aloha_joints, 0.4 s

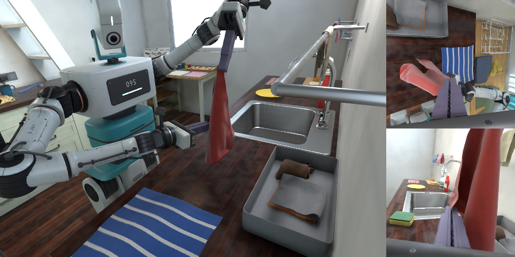R joints 75 48 -91 119 136 2 -60, 462 60 1104, 34 94 -9, 94 -34 0, 2. L joints 124 24 -90 59 -45 93 -125, 514 50 1308, 2 -55 -84, 15 -83 54, 2. Torso joints 397. Base. Camera 823 -566 1444, -52 73 -44, 83 55 -6
[2.158, 0.414, -1.574, 1.027, -0.790, 1.616, -2.173, 0.01, 1.308, 0.842, -1.596, 2.081, 2.367, 0.038, -1.054, 0.01, 0.397, 0.000, 0.000, 0.000]

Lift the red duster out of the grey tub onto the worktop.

[2.158, 0.413, -1.574, 1.027, -0.790, 1.617, -2.174, 0.00, 1.308, 0.841, -1.596, 2.081, 2.367, 0.038, -1.054, 0.00, 0.397, 0.000, 0.000, 0.000]
